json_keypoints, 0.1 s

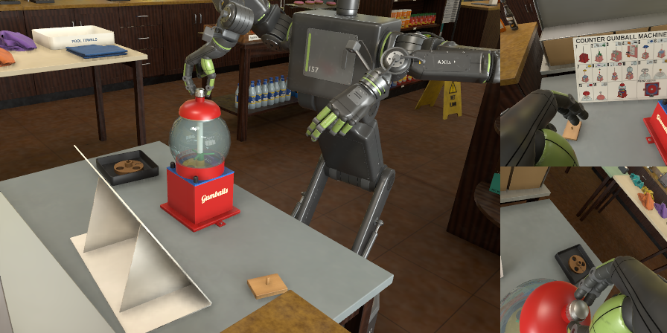R 434 -202 375, -1 1 -100, 14 -99 -1, 26, tips 15 25 124, 23 66 125, 5 66 125, -10 43 56, -22 41 51. L 379 147 341, -1 -51 -86, -100 0 1, 70, tips 15 -5 125, 24 -89 125, 6 -89 125, -10 -41 66, -21 -39 60. Base. Camera 1319 617 722, -73 -53 -43, -60 80 5
{"right": {"points": [435.4, -203.6, 494.8, 430.5, -179.4, 375.1, 437.0, -225.4, 374.5], "thumb": [14.8, 24.5, 123.8], "index": [23.0, 66.2, 124.8], "middle": [5.5, 65.8, 125.2], "ring": [-10.0, 43.3, 55.8], "little": [-21.7, 41.4, 50.9]}, "left": {"points": [380.5, 207.4, 444.3, 334.6, 146.7, 341.3, 424.2, 146.4, 340.5], "thumb": [15.0, -4.5, 124.6], "index": [23.8, -88.8, 125.3], "middle": [6.0, -89.5, 125.1], "ring": [-9.8, -40.6, 66.4], "little": [-21.0, -38.9, 59.5]}, "base": [0.0, 0.0, 0.000]}

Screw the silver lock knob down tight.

{"right": {"points": [433.9, -202.7, 495.1, 418.3, -182.9, 375.5, 446.7, -219.8, 374.7], "thumb": [14.9, 24.3, 123.6], "index": [22.7, 66.5, 124.8], "middle": [5.5, 66.1, 125.1], "ring": [-10.0, 42.3, 56.8], "little": [-21.7, 40.4, 51.9]}, "left": {"points": [380.5, 207.3, 444.6, 334.8, 146.6, 341.5, 424.3, 146.4, 340.8], "thumb": [15.3, -4.7, 124.6], "index": [23.4, -87.8, 125.4], "middle": [6.0, -89.7, 125.1], "ring": [-9.8, -40.7, 66.4], "little": [-21.6, -38.6, 59.6]}, "base": [0.3, 0.0, 0.000]}
